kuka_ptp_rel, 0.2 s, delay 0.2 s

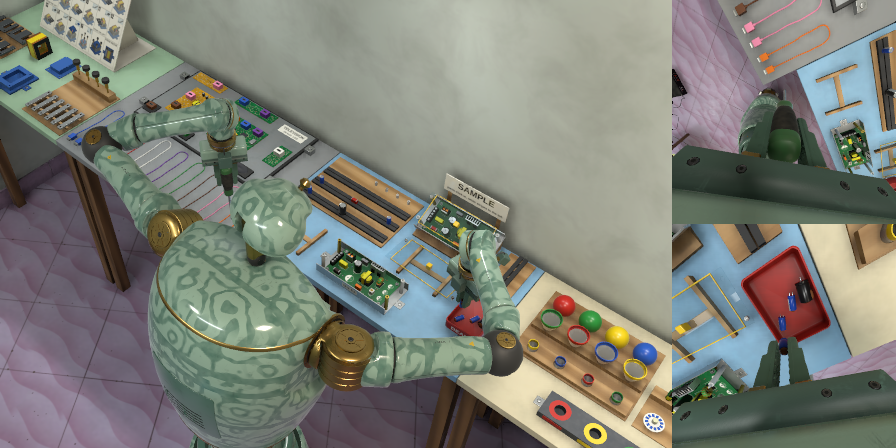R joints 90 48 -85 95 -130 106 -150, 530 -263 97, 1 1 -100, -28 -96 -1, 12. L joints 153 83 -122 131 154 -127 146, 338 357 257, 0 -1 -100, 79 -61 0, 29. Torso joints 277. Base. Camera -539 -695 1602, 52 41 -75, 64 -77 2

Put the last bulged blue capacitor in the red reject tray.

R: PTP_REL {A1 -0.82, A2 0.19, A3 -0.41, A4 -0.65, A5 -0.30, A6 -0.99, A7 -0.01}
R: GRIP(0.0)
L: PTP_REL {A1 0.11, A2 0.05, A3 0.03, A4 0.15, A5 0.14, A6 -0.10, A7 0.19}
L: GRIP(19.1)
